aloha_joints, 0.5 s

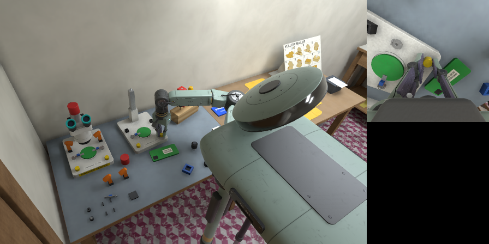R joints 48 98 -86 114 -82 91 -58, 670 73 51, 1 -1 -100, -83 -56 0, 20. Torso joints 619. Base. Camera -162 492 1036, 60 -40 -69, -50 -86 6
[0.835, 1.711, -1.504, 1.985, -1.425, 1.580, -1.006, 0.16, 0.619, 0.000, 0.000, 0.000]

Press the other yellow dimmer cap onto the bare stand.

[0.832, 1.695, -1.531, 1.986, -1.449, 1.562, -1.006, 0.00, 0.619, 0.000, 0.000, 0.000]
